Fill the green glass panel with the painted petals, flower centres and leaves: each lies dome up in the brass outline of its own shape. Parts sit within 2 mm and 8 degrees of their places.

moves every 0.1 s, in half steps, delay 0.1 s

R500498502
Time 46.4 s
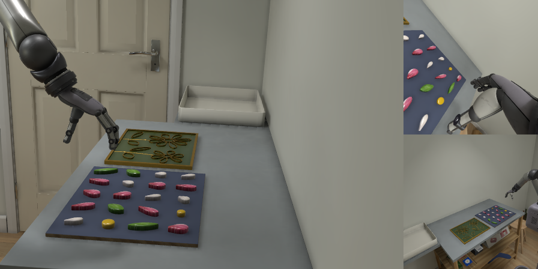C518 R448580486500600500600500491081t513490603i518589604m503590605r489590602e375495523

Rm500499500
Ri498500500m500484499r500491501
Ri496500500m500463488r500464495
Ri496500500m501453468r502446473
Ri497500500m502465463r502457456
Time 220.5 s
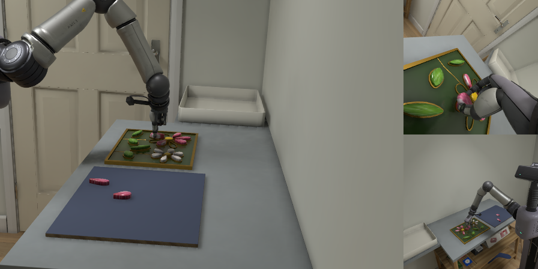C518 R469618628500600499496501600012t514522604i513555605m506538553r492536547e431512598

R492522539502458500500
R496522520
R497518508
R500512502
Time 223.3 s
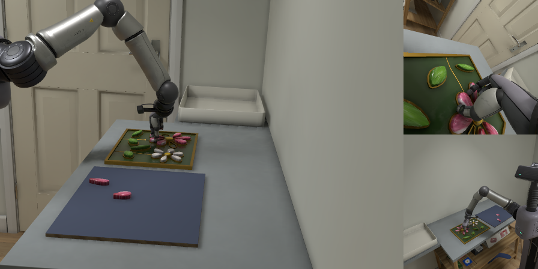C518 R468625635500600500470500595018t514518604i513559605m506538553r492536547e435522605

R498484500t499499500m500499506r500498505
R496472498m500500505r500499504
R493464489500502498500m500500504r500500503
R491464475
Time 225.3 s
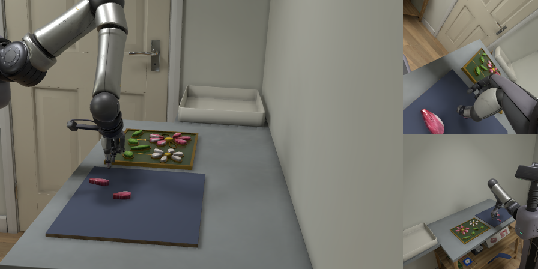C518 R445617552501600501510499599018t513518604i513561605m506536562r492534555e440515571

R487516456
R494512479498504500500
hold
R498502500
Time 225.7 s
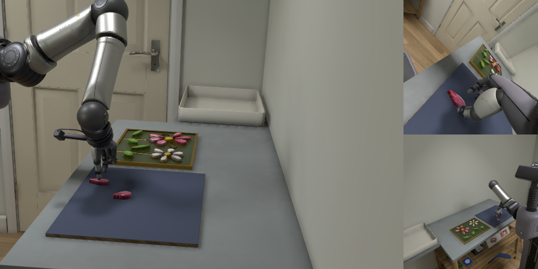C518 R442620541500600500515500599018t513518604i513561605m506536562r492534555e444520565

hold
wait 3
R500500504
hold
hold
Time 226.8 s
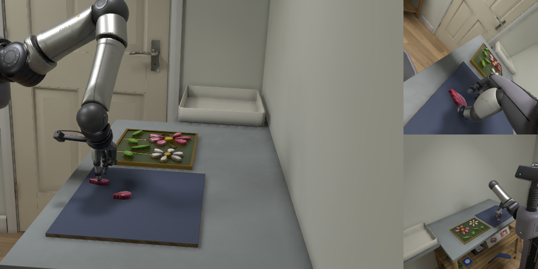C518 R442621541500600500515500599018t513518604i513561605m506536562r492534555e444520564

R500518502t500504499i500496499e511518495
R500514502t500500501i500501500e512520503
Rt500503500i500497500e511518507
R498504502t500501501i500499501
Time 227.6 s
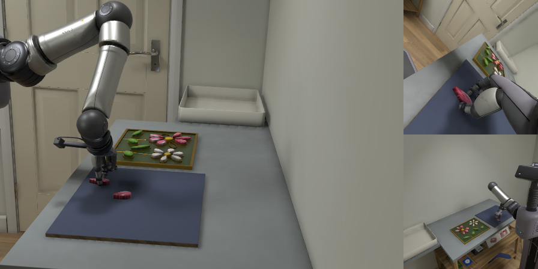C518 R442625542500600500515500599008t513525605i513554605m506536562r492534555e446524564

Rt500504499i500496499
Rt501509497i501492497m500500498r500500498
R500496502t501511496i501490496m500500497
R500482504r500500497
R501468508500502500500t501511497i502489497m500500497
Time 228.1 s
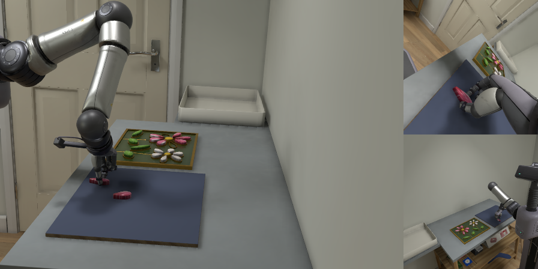C518 R442625542500600500515500599006t513526604i513553605m506536561r492534554e446524564

R509460523500508500500m500500497r500500498
R519464542500516500500r500500498
R536472573500528500500m500500497r500500498
R547480598500538500500
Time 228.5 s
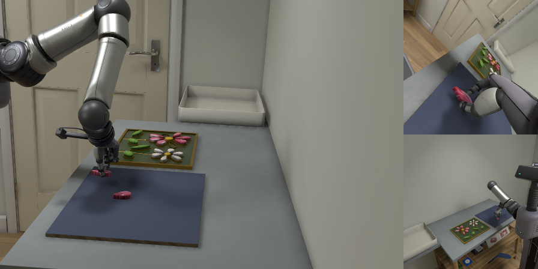C518 R444619545500600500519500598006t513526604i513553605m506536557r492534551e444520569

R560488624502546500500m500500497r500500498e456450565
R567494638502552498500e450450567
R572496647500556498500e446456566
R574496649500558498500m500501499r500501499
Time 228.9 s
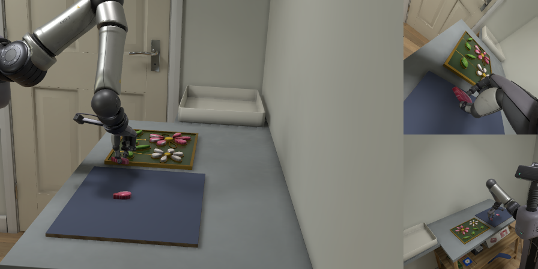C518 R454617564500600500543500590006t513526604i514553605m506536554r492534549e437512581

R574496649500558500500
R574496649502558500500
R574498649502558498500
R572498649502558498500r500501499
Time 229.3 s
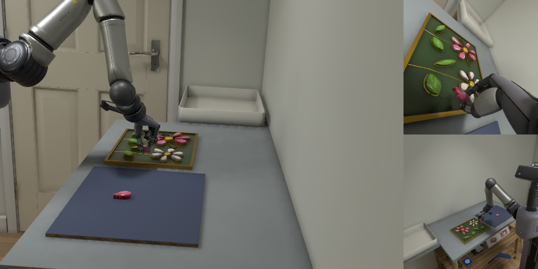C518 R467617590500600499572501570006t513526604i514553605m506537553r492535548e428507593

R566502642500554498500
R560508630500548498500
R549516602500540498500
R536520577502530498500
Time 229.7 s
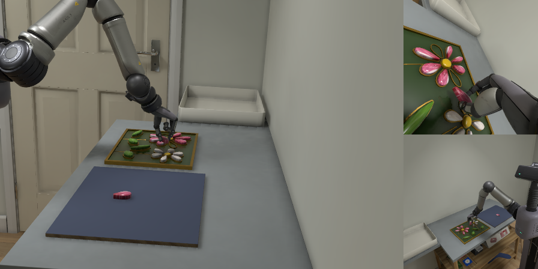C518 R479617614500600499590500543006t513526604i514553605m506537553r492536547e422510607

R521522545502518500500
R509520523
R501516506
R500512502500500498500
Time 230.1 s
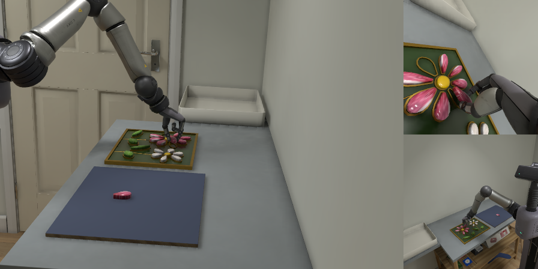C518 R484621625499600500596500530006t513526604i514553605m506537553r492536547e421516615

R498506500
hold
hold
hold
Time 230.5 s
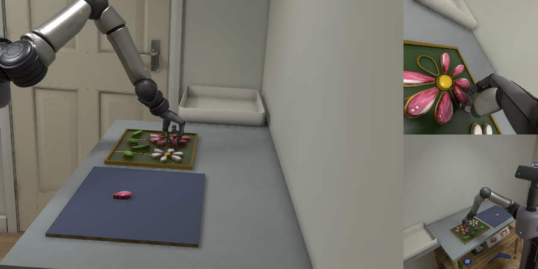C518 R485623625500600500596500530006t513526604i514553605m506537553r492536547e421518616

R498498500
hold
R498498500
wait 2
R496498496500502500500
R494500495500504500500
R496504496
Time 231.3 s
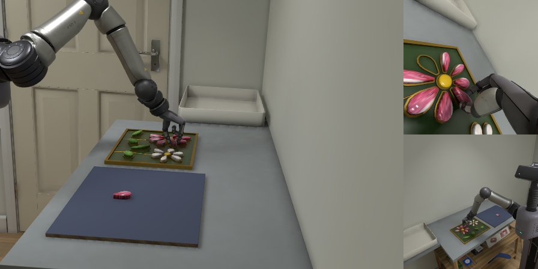C518 R484623624500600500596500529006t513526604i514553605m506537553r492536547e421518616

R496506498
R498504500
R498502500t501508498i501492498
Rt500503499i500497499
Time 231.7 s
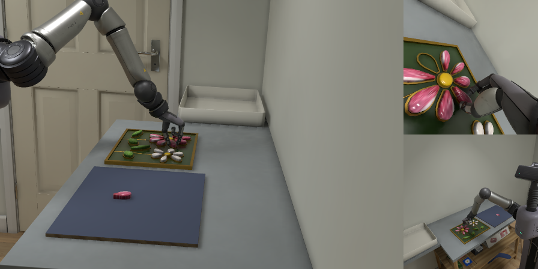C518 R484624624500600500596500528006t513526604i514553605m506537553r492536547e421519617

Rt500499500i500501500
Rt500498500i500502500
Rt500497500i500503500
hold
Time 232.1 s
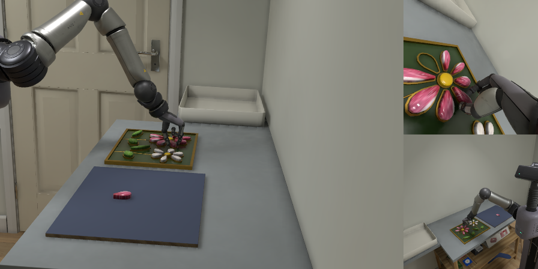C518 R484625624500600500596500528009t513524604i513555605m506537553r492536547e421519617

Rt500498500i500501500m500500501r500500501
Rt500498500i500501500m500499505r500499504
R498496500m500500505
R498484500m500500505r500499505
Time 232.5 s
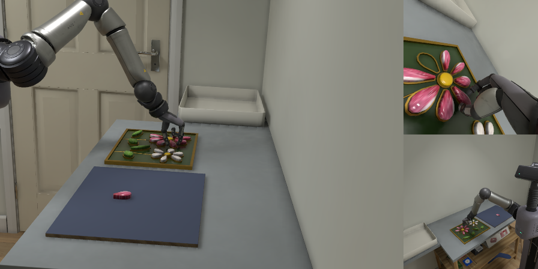C518 R484625624500600500596500528012t513522604i513557605m506537556r492535549e421519617

R498470498500502500500i499500500m499500505r500499505
R495462489500506500500
R493464477500512500500t500495500i500504500
R485470452500522500500t500493500i500506500m500500501
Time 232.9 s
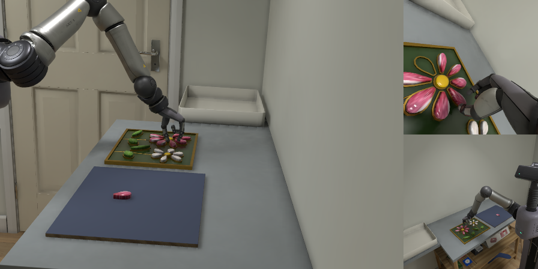C518 R484620623500600500597500526013t513521604i513558605m505536561r492534555e420516615

R482476428500532500500i500506500
R473484398500544500500
R470490378500554500500
R465496363500560500500e489500509
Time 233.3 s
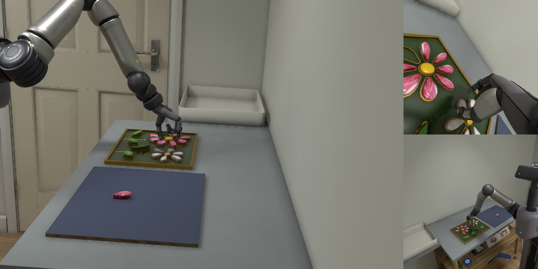C518 R481617610500600500600500506023t513515604i513564605m505536562r492534555e417512614

R464498357500562500500e500504504
R464500355498564500500e510506497
R464498355498564500500e524504487
R464498355498564500500
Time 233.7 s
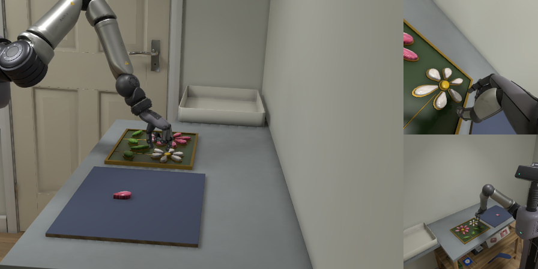C518 R475616585500600501595500468023t513515604i513564605m505536562r492534555e416512614

R464498355498564500500
R462500357500564500500
R462500357500564500500
R462498357500564500500
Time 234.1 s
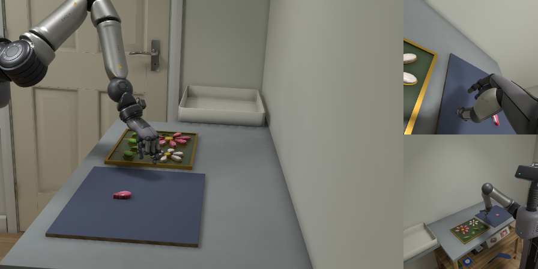C518 R469616560500600501576500435023t513515604i513564605m505536562r492534555e423512609

R464500357498562500500
R467504367498560500500
R469508380498554500500
R475512405498542500500
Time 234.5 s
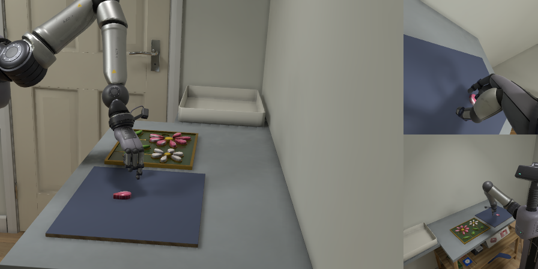C518 R463617535500600501546500411023t513515604i513564605m505536562r492534555e433513597

R480516429498532500500
R487514458
R494512479498510500500
hold
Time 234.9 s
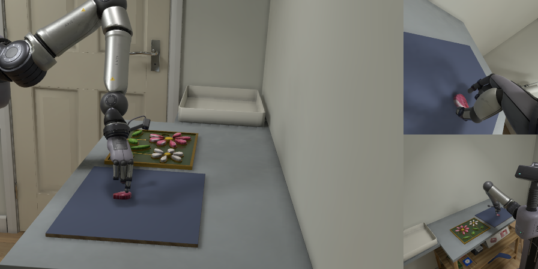C518 R460620523500600500530500405023t513515604i513564605m505536562r492534555e439516588

hold
R500498502500500500500
hold
hold
R498506502500496500500t500501500i500499500
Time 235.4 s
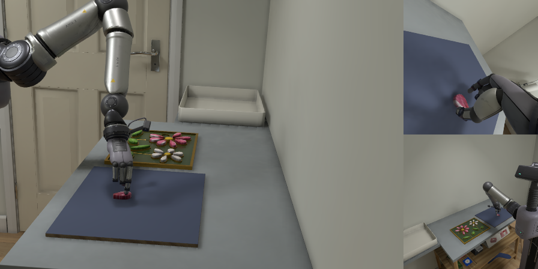C518 R460620523500600500529500404023t513515604i513564605m505536562r492534555e440517588

R498514502500494500500t500505500i500495500
R498520502500494500500t500502500i500498500
R500520502500496500500t500504500i500496500
R500514502t500499500i500501500
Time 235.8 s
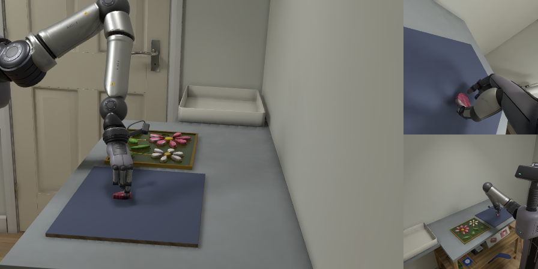C518 R460623523500600500531500405019t513518604i513562605m505536562r492534555e441519587

R500508502t500503500i500496500
Rt500504500i500495500
hold
Rt500504500i500495500
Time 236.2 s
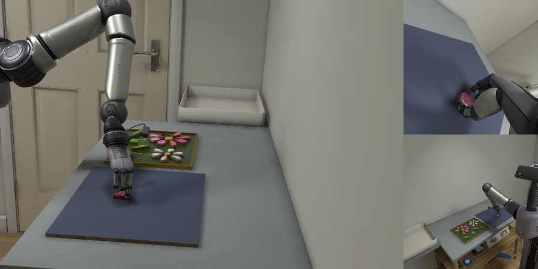C518 R460625523500600500532500405014t513520604i513558606m505536562r492534555e442521587

Rt499500500i500498499
Rt500504499i500494498
Rt501509498i501490497m500500497r500500498
Rt501512497i501489497
R498496502r500500497
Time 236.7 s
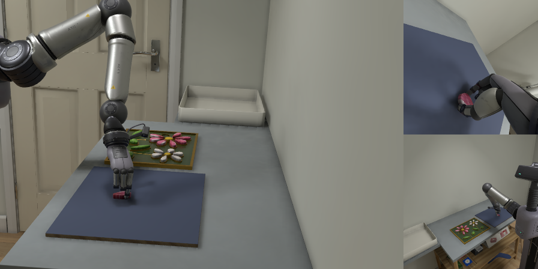C518 R460625523500600500532500405012t513521604i513555605m505537561r492534555e442521587

R498482502m500500497
R499468506500498500500r500500498
R501460522500492500500m500500497r500500498
R503462545500484500500
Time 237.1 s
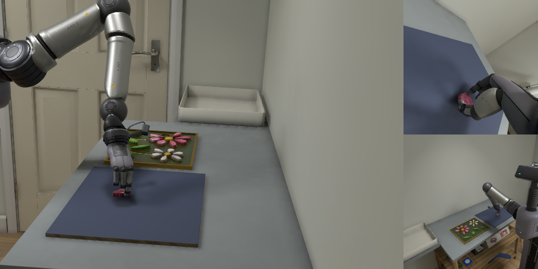C518 R460622523500600500532500405012t513522604i513555605m505537557r492534552e441519587

R508472575500474500500m500500498r500500498
R512480604500464500500
R516488629500456500500m500500498r500501498
R516494645500450500500
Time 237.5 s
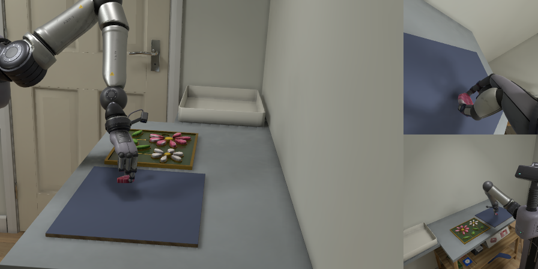C518 R462617534500600500545500411012t513522604i513555605m505537555r492534549e434513595

R517498653500446500500
R519500655500446500500m500501499r500501499e424502580
R519498655500446500500e424502570
R519498655502446500500e427502556
